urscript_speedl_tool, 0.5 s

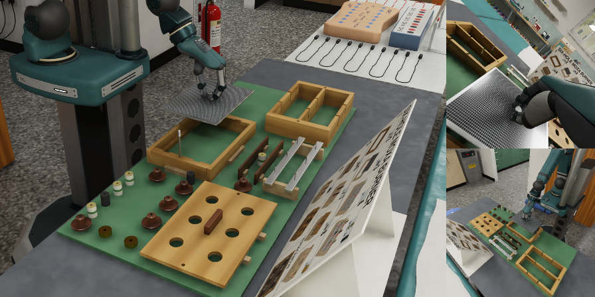R -18 514 1070, 0 100 0, 88 0 -47, 7, tips 15 35 124, 24 57 126, 6 57 125. Base. Camera 664, 2 53 85, 100 -3 0

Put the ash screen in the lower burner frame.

speedl(in_tool([0.000, 0.000, 0.000, 0.00, 0.00, 0.00]), a=5)
rq_move(255)
set_thumb([0.000, 0.000, 0.000])
set_index([0.000, 0.000, 0.000])
set_middle([0.000, 0.000, 0.000])
set_base([0.082, 0.000, -0.001])
